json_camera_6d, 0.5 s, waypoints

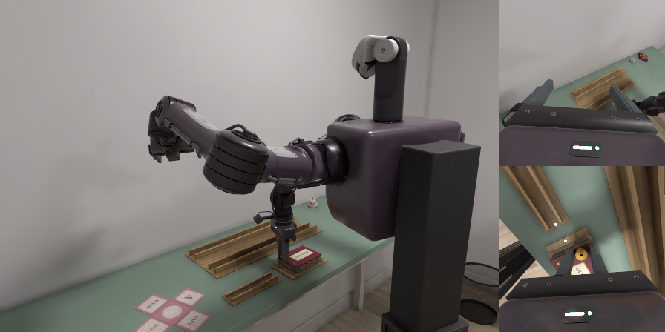R 117 306 1208, 3 97 25, -31 -23 92, 32. L -212 -30 1056, 0 33 94, 99 -12 4, 110. Base. Camera 648, -3 -97 -25
{"right": {"position": [0.117, 0.306, 1.208], "rotation": [-0.950, 0.110, -0.292, -0.310, -0.232, 0.922], "gripper": 0.032}, "left": {"position": [-0.212, -0.030, 1.056], "rotation": [-0.127, -0.935, 0.332, 0.992, -0.121, 0.039], "gripper": 0.110}, "base": [0.000, 0.000, 0.000]}

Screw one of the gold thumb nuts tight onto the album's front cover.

{"right": {"position": [0.117, 0.305, 1.207], "rotation": [-0.155, 0.254, -0.955, -0.988, -0.011, 0.157], "gripper": 0.032}, "left": {"position": [-0.212, -0.030, 1.056], "rotation": [-0.127, -0.935, 0.331, 0.992, -0.121, 0.038], "gripper": 0.110}, "base": [0.000, 0.000, 0.000]}
